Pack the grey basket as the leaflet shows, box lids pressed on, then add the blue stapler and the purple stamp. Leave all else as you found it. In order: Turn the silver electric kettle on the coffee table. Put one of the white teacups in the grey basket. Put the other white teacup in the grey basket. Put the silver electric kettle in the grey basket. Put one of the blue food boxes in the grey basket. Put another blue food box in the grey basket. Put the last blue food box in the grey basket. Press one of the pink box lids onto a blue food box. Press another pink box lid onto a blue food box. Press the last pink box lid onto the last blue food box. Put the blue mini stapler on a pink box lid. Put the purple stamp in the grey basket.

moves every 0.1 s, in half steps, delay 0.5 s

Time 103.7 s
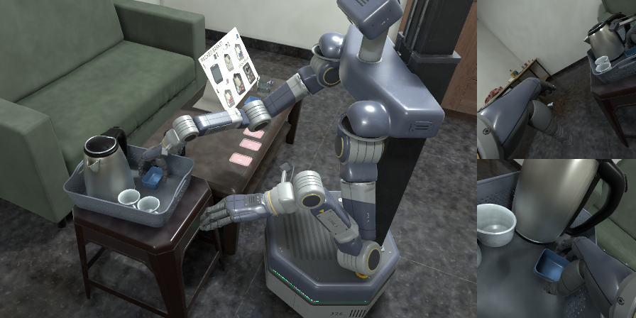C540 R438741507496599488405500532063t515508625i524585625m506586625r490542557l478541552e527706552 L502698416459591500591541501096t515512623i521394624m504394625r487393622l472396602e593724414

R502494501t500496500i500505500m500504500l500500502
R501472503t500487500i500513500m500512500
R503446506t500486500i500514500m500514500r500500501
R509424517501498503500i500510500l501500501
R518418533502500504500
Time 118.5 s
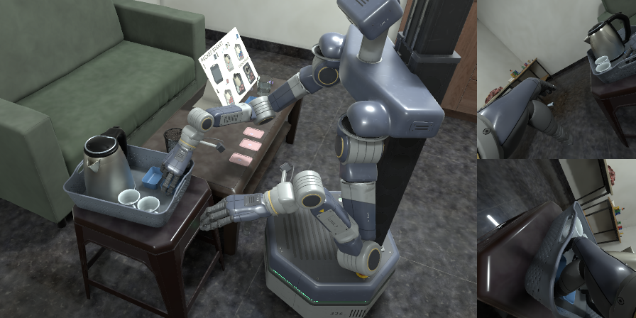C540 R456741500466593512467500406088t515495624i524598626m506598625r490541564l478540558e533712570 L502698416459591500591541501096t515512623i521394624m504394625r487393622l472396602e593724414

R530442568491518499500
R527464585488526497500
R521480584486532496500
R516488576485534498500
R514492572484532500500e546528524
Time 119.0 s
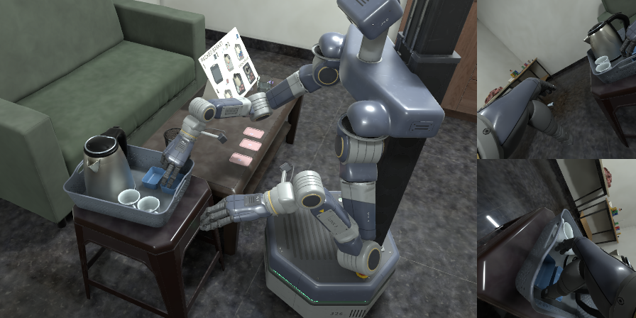C540 R458725501467593512464499407088t515495624i524598626m506598625r490540566l478540559e530708573 L502698416459591500591541501096t515512623i521394624m504394625r487393622l472396602e593724414

R511494573484532500500
R509496572483532502500
R509498572484532504500
R508500574484532504500
R506500573485532505500
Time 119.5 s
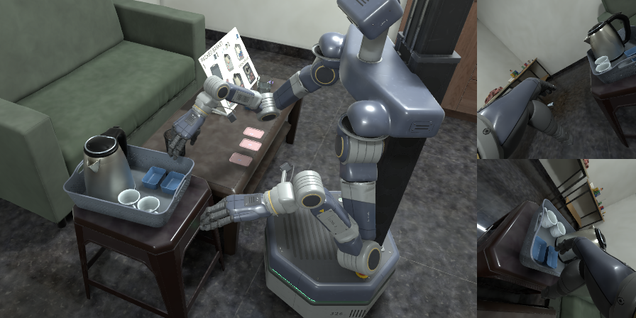C540 R465718522470595508441488420088t515495624i524598626m506598625r490540566l478540559e543716581 L502698416459591500591541501096t515512623i521394624m504394625r487393622l472396602e593724414

R506500573484532507500
R506500573486534508500
R508502574487534506500
R509504572490534506500
R510504575490534506500
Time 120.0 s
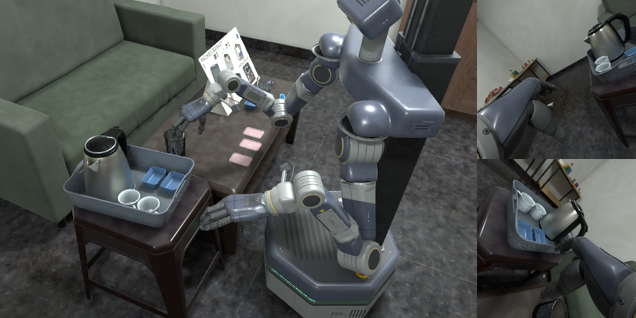C540 R467717542469595501420474446088t515495624i524598626m506598625r490540566l478540559e558725582 L502698416459591500591541501096t515512623i521394624m504394625r487393622l472396602e593724414

R511504573490534506500
R514504572494536503500
R515504573495536501500
R517506570493536500500
R520508569494536499500
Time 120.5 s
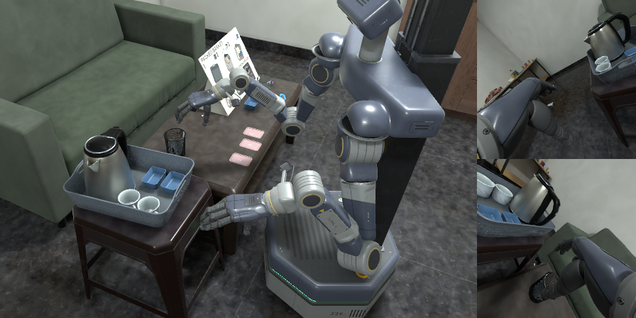C540 R468718562463593500409464478088t515495624i524598626m506598625r490540566l478540559e570730576 L502698416459591500591541501096t515512623i521394624m504394625r487393622l472396602e593724414

R523508569496536500500
R525506565496536500500
R528508564495538501500
R533508563495538501500
R536508562496536502500
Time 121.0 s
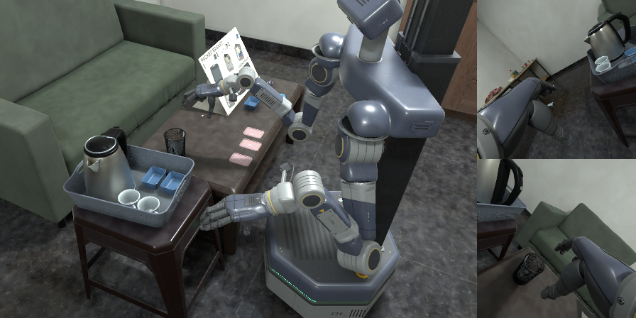C540 R472719583462592506409461513088t515495624i524598626m506598625r490540566l478540559e575732572 L502698416459591500591541501096t515512623i521394624m504394625r487393622l472396602e593724414

R537510560496536502500
R539512560496536502500
R543512557495536501500
R546510556495536501500
R547512555493536500500
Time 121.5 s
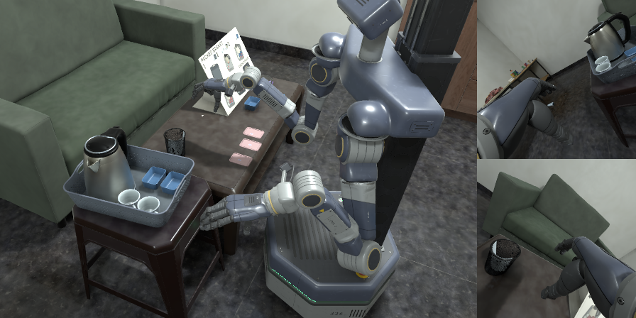C540 R480722602465592514420462546088t515495624i524598626m506598625r490540566l478540559e579733568 L502698416459591500591541501096t515512623i521394624m504394625r487393622l472396602e593724414

R550512554490536501500
R550512554490536501500
R551514552488534500500
R551514552487534502500e501498510
R552514553486534504500
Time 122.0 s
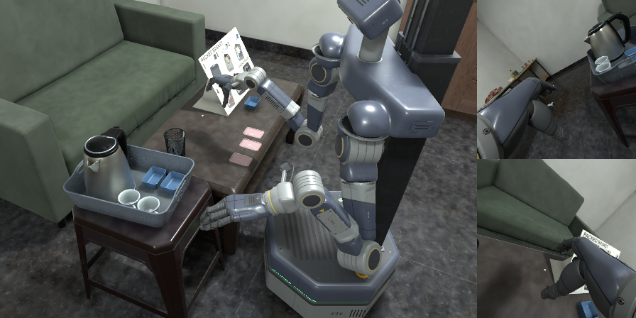C540 R492725618469593521441464572088t515495624i524598626m506598625r490540566l478540559e581734565 L502698416459591500591541501096t515512623i521394624m504394625r487393622l472396602e593724414

R553516552486534504500
R550518550485532505500
R550516550485532505500
R552518551484532507500
R549520551486532508500
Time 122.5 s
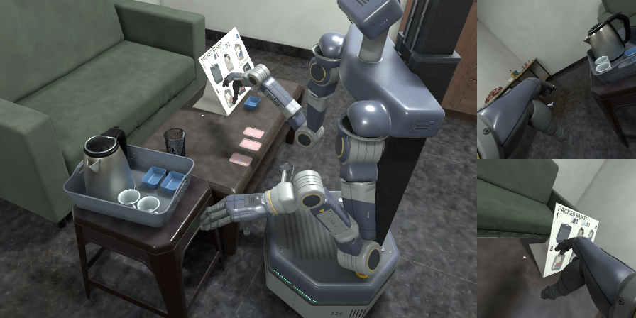C540 R506729633475595520470473591088t515495624i524598626m506598625r490540566l478540559e582734566 L502698416459591500591541501096t515512623i521394624m504394625r487393622l472396602e593724414

R547522550488534509500
R546522552490534510500
R546526556491534511500
R543536562493532512500
R544548567494528510500
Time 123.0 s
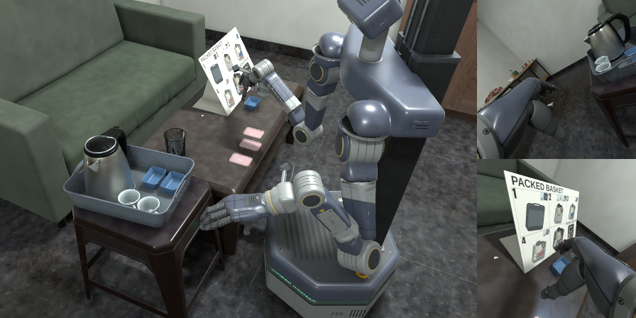C540 R520735647474596514502486599088t515495624i524598626m506598625r490540566l478540559e580733569 L502698416459591500591541501096t515512623i521394624m504394625r487393622l472396602e593724414

R535552559496520507500
R518550540498510503500
R506538522499504502500
R502516508502502501500
hold
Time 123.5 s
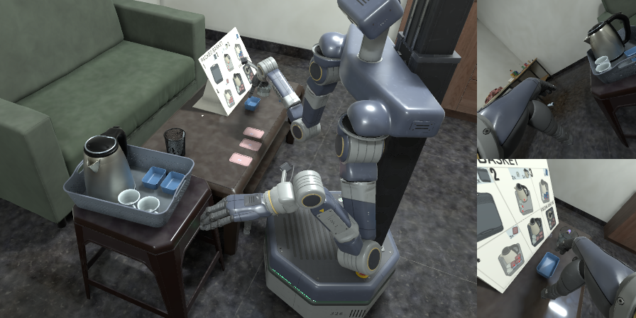C540 R532743663469594514534498594088t515495624i524598626m506598625r490540566l478540559e578732573 L502698416459591500591541501096t515512623i521394624m504394625r487393622l472396602e593724414

hold
hold
R495516501t500497500i500503500m500502500
R488534505
R484544507t500498500m500502500
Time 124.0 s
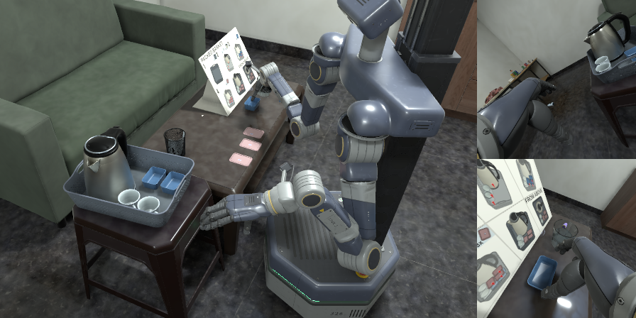C540 R536753671467593515541500591088t515495624i524598626m506598625r490540566l478540559e578732574 L502698417459591499591541501096t515512623i521394624m504394625r487393622l472396602e593724414

R484546507
R488538505
R493526505e504500505
R496512502
hold
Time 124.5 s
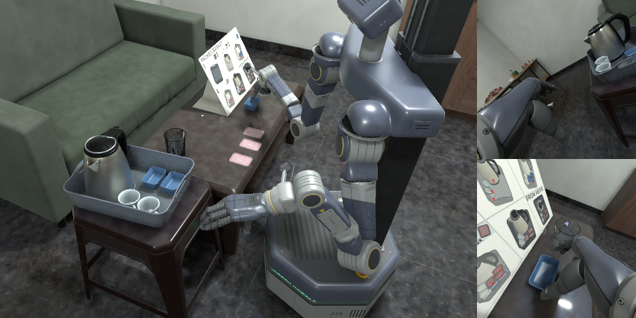C540 R534758672467593515541500591093t515492624i524601626m507600625r490540566l478540559e578732574 L502698416459591499591541501096t515512623i521394624m504394625r487393622l472396602e593724414

hold
hold
Rt500507500i500492500m500491500
Rt500505500i500496500m500499500
Rt500505501i500498500m500497500r500500499l501500499
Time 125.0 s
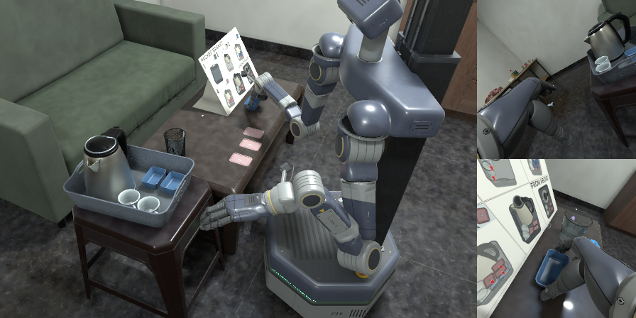C540 R531766673467593515541500591093t515493625i524601626m507601625r490540566l478540559e578732575 L502698417459591499591541501096t515512623i521394624m504394625r487393622l472396602e593724414

Rt500502499i500498499m500495500r499500500l501499500
Rt500503499m500495500r499500500
Rt500501499i500496500m500495500r500500501
Ri500500501m500499500
Rt500505501i500498501m500497500r500501499l500500499
Rt500511502i499496501m500496500r500500497l500500497
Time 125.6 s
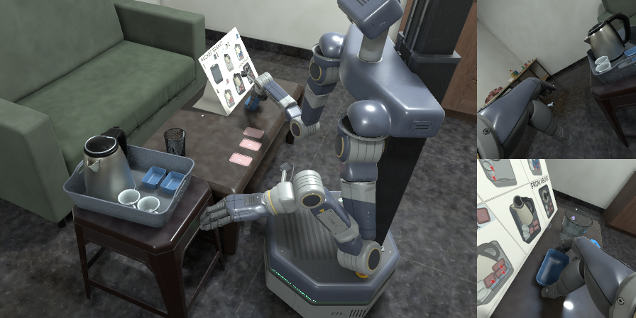C540 R531766673467593515541500591082t515499625i524596626m506596625r490540566l479539559e578732575 L502698416459591499591541501096t515512623i521394624m504394625r487393622l472396602e593724414

Rt500512502i499495500m500495500l501500497
Rt500512501i499494500m500493500r500500497l501501497
Rr500500497l501501497
Rr500500497
Rr500500497l500500498
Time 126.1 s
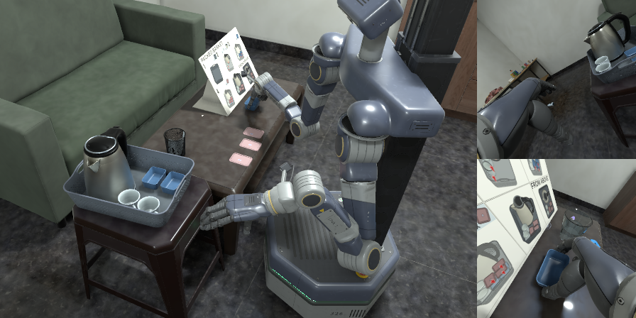C540 R531766673467593515541500591079t515500624i524594626m506593625r490540565l479539558e578732575 L502698416459591499591541501096t515512623i521394624m504394625r487393622l472396602e593724414

Rr500500497l500500498
R500488500
R500470500i500494501r500501497l500501498
R499448495
R491428483501498498500
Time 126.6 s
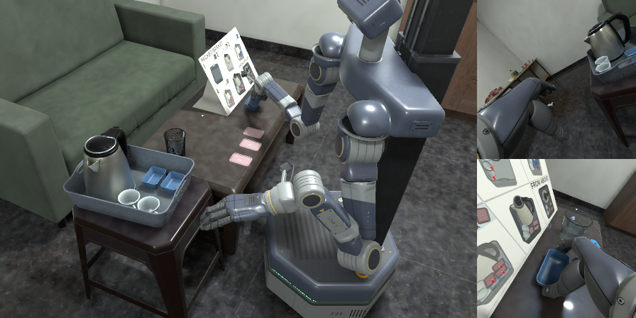C540 R531766673467593515541500591077t515500625i523593626m506592625r490540561l479540554e578732575 L502698416459591499591541501096t515512623i521394624m504394625r487393622l472396602e593724414

R483420465504494498500
R471422446506490497500r500501499l500501499
R463430432506486497500
R458440425507482495500
R454448420510478494500r499502499
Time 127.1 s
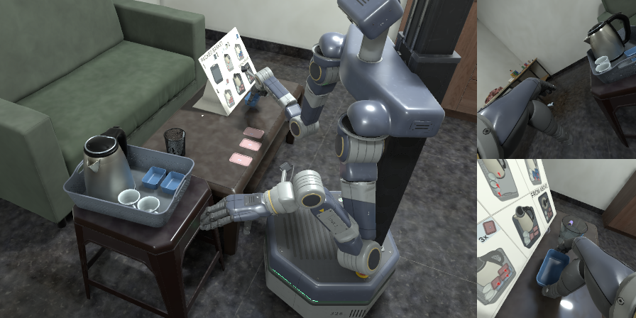C540 R530755672467593515540499592077t515500625i524593626m506592625r490541557l478541552e577731576 L502698417459591499591541501096t515512623i521394624m504394625r487393622l472396602e593724414

R450454418513478494500
R448458417513478494500
R448462414512478495500
R448466414509478496500
R448470414509478496500
